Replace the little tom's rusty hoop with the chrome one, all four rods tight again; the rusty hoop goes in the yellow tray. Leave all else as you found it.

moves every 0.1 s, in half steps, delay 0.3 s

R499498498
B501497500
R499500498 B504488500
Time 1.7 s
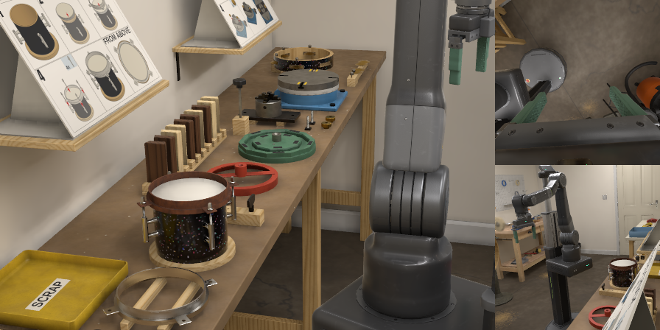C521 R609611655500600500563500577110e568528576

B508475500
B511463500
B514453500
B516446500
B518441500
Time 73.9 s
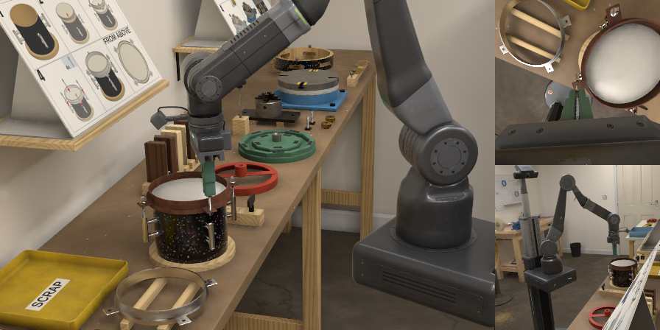C521 R478652614500600500479500598004e546533609

R496488590500516500500
R495500602500516500500
R495500602500518500500
R496500600500518500500
R496498600503516500500
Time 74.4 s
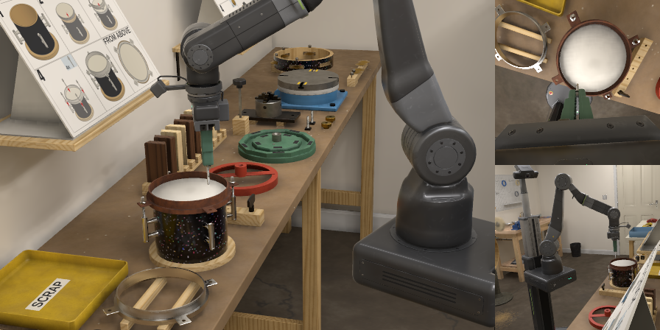C521 R477643631500600500491500600004e551531614

R496498600503516500500
R496500600501516502500
R496502600500516500500
R497510595500518500500
R497540574503518500500
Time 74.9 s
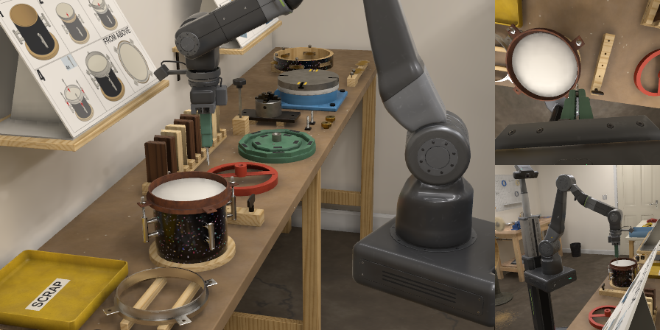C521 R475643658500600500506500600004e546533623

R499570548503518500500
R501584520500516500500
R501586504500512500500
R503578500501510502500
R503564497501508502500
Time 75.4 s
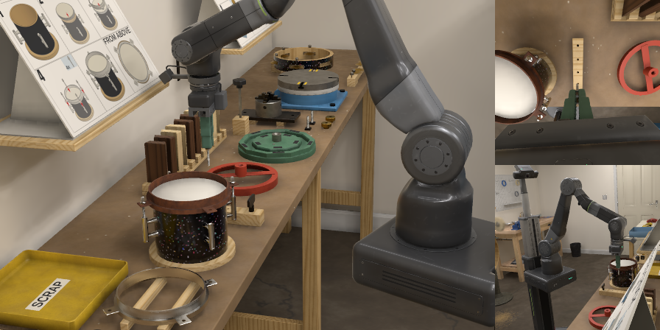C521 R474654677501600500523500597004e537539634

R503544497
R502530499500502500500
R503522500
R503514500
R502506499
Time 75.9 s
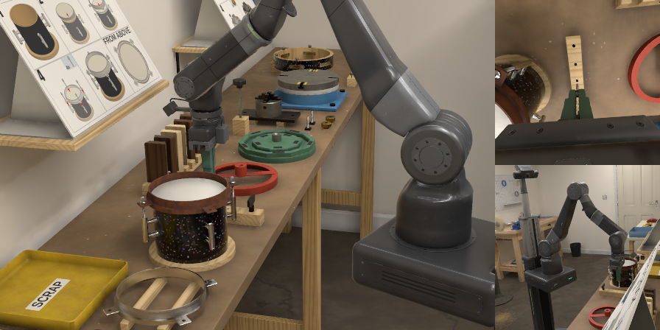C521 R474671677500600500529500596004e527546639

R502502499
hold
hold
hold
R504502499
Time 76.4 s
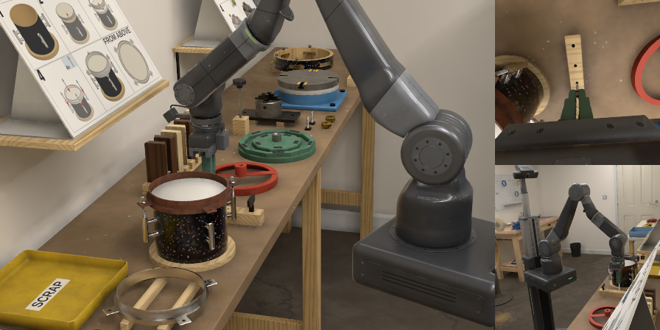C521 R474674677500600500530500595004e525548640

R504506499
R503510497
R502510499
R502510499
R503510500
R503510500
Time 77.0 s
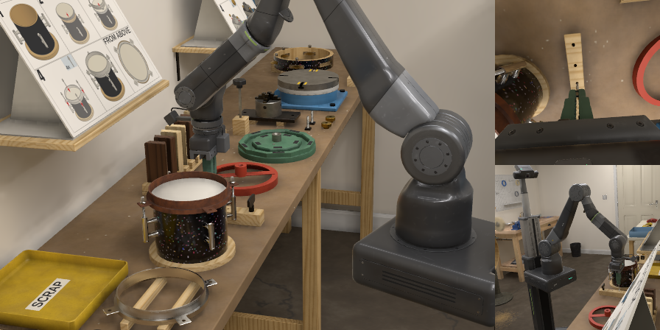C521 R475676677500600500530500596004e524548640

R503510500
R502510499
R502510499
R502510499
R503508500
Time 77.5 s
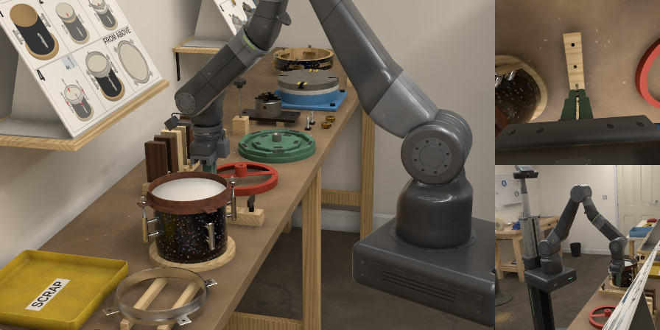C521 R475679677500600500530500596004e522550640

R503508500
R503510500
R502506499
hold
hold
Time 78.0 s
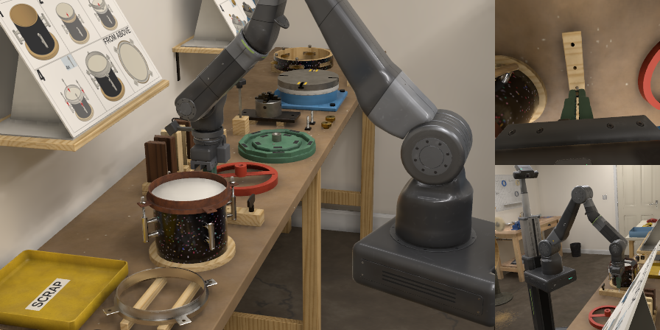C521 R475682677500600500530500596004e521551641

hold
hold
R503498500500500500510
R503498500500500500506
hold
hold
R502500499
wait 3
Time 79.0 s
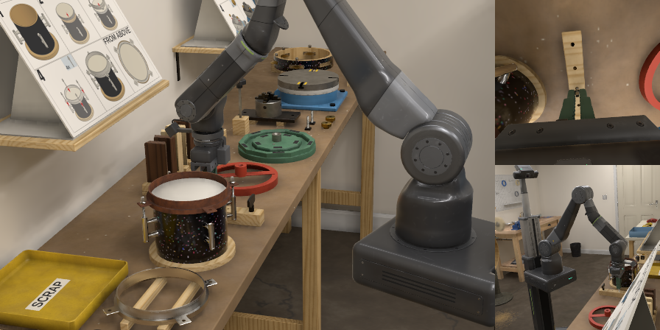C521 R475683677500600500530500596010e520552641

hold
hold
R502498499
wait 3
R503486500
R503470500500498500500
R502442499501490502500
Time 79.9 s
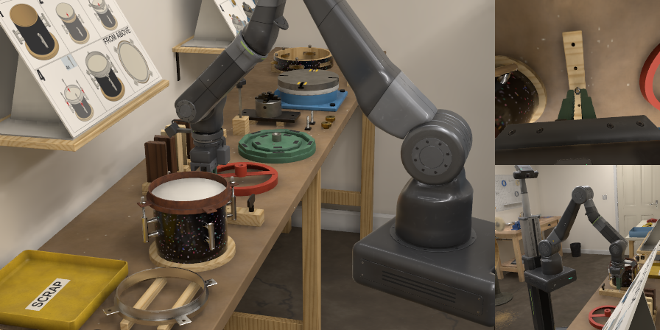C521 R475683677501600500530500596010e520552641

R502416499501482502500
R502402496500478500500
R495402488499476498500
R479420463500474500500
R465446435500474500500
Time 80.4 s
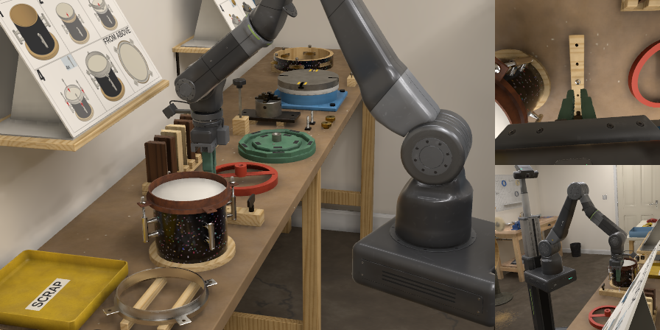C521 R475669677500600500521500598010e527546638

R454470418500474500500
R450486411500476500500
R451492408500478500500
R451490408498478501500
R449490409498476501500
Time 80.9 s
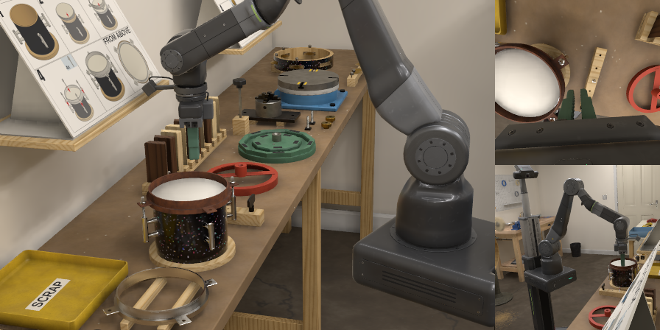C521 R466653662500600500497500600010e533540629

R449490409500476500500
R452490412500478500500
R457492419498480501500
R464500433498484501500
R474508451498488501500
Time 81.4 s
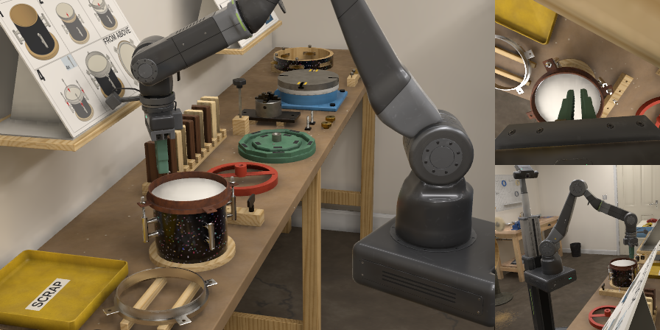C521 R452651638500600501476499597010e528542619

R488514474
R498514491
R503512500500500500500
R501508502
R503504500
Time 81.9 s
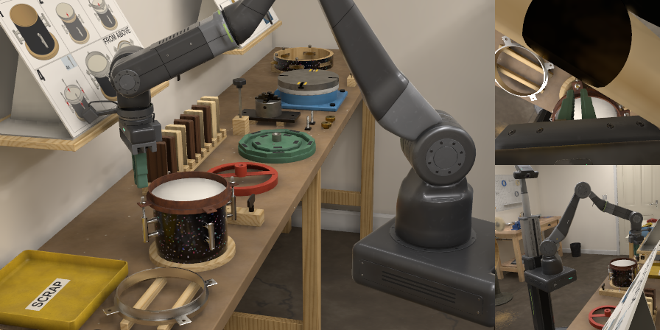C521 R444653625500600500465500594010e523546612

hold
hold
hold
hold
hold
R503508500
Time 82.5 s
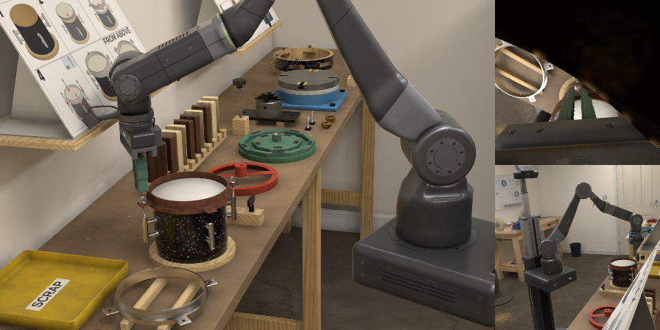C521 R444655625500600500465500594010e521546612

R503518500
R503524500
R503522500
R503516500
R503508500
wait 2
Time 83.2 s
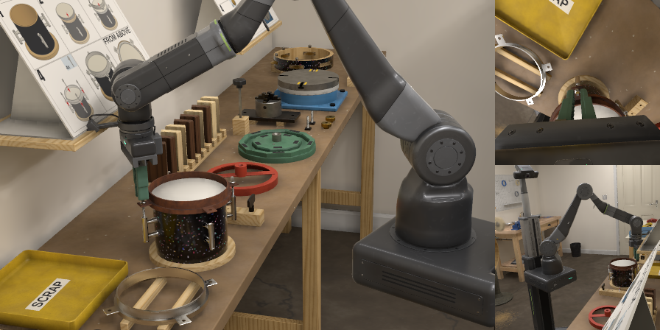C521 R444659625500600500465500594010e519548612

R503498500500498500490
hold
hold
R503498500
hold
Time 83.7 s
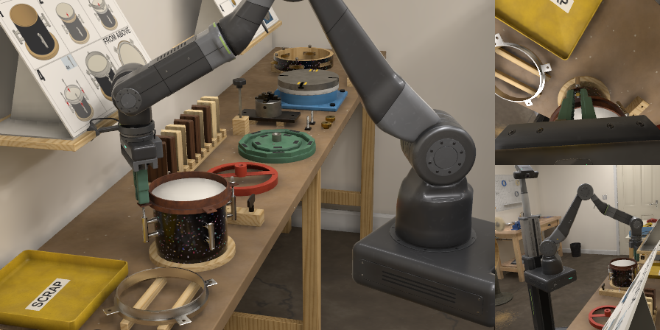C521 R444661625500600500465500594010e519549612

hold
R503498500498468501500
R503498500500434500500
R503498500500420500500
R503498500500418500500
R503498500500418500500
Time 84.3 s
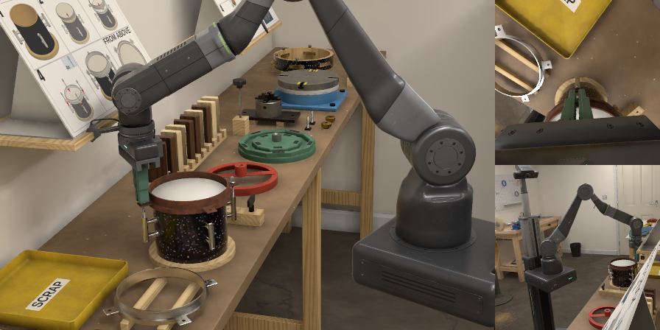C521 R444661625500600500450500587004e519549612

R503498500500424500510
R503498500500452500506
hold
hold
hold
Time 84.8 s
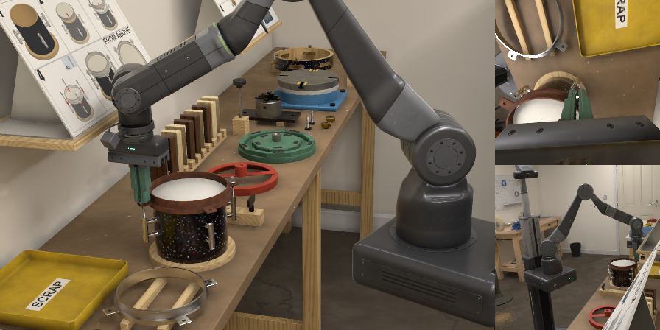C521 R444661625500600500405500533004e519549612

hold
R503498500500506500500
R503498500500542500500
R503498500500582500500
R503498500498602501500
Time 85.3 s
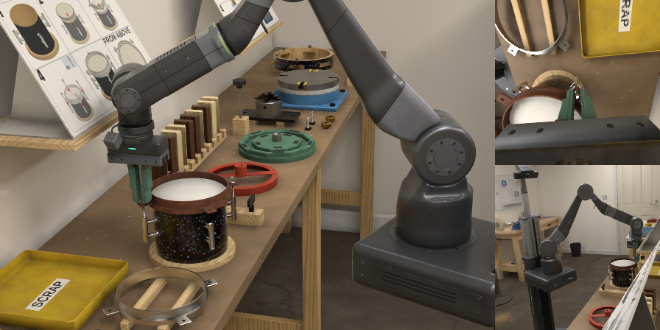C521 R444661625500600500405500530010e519549612

R503498500500606500500
R504498502500606500500
R503500500500606500500
R503498500500606500500
R501498502500606500500
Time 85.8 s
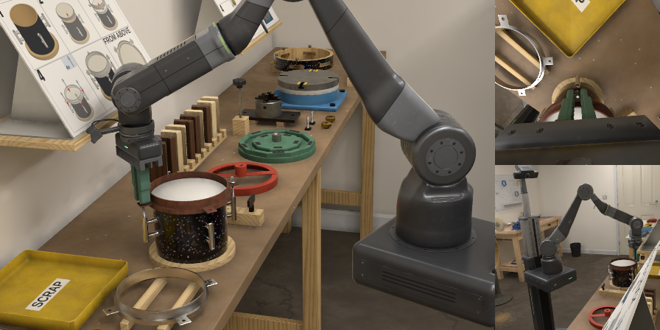C521 R444661625500600500455500589010e519549612

R503498500500606500500
R503498500500606500500
R503498500500604500500
R503498500501604502500
R503498500501606502500
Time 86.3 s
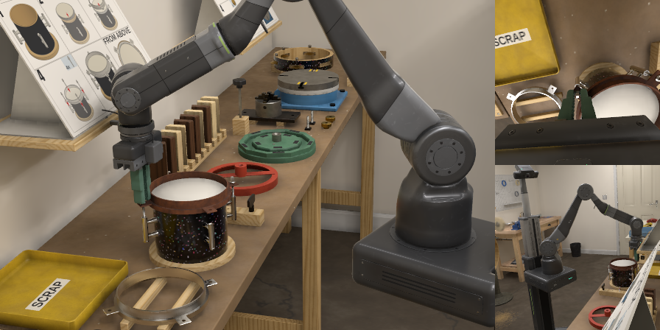C521 R444661625500600500549500587010e519549612

R503498500500606500500
R503498500500606500500
R503498500500598500500
R503498500498562501500
hold
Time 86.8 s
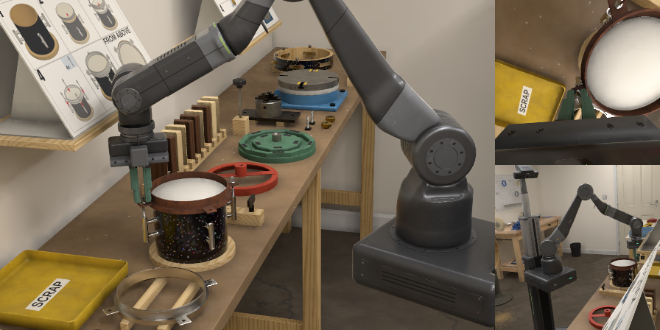C521 R444661625500600500600500508010e519549612

R503498500500504500500
R503498500500500500490
hold
R503498500
hold
